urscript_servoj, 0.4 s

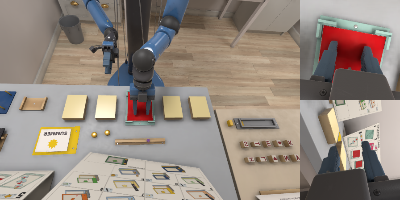R joints -30 -34 113 -108 -32 21, 418 -147 930, 100 0 1, -1 0 100, 40. L joints -25 23 86 -11 -85 25, 612 7 890, 43 0 -90, 1 -100 0, 42. Torso joints 683. Base. Camera 869 -25 1459, -47 11 -87, 4 99 10
servoj([-0.5280, -0.5862, 1.9692, -1.8878, -0.5577, 0.3717]) # right
rq_move(147) # right
servoj([-0.4443, 0.3939, 1.4959, -0.1863, -1.4901, 0.4285]) # left
rq_move(141) # left
set_torso([0.683])
set_base([0.000, 0.000, 0.0000])

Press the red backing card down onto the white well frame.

servoj([-0.5287, -0.5872, 1.9737, -1.8826, -0.5573, 0.3654]) # right
servoj([-0.4428, 0.3912, 1.5092, -0.1790, -1.5110, 0.4252]) # left
set_torso([0.682])
set_base([0.000, 0.000, -0.0003])
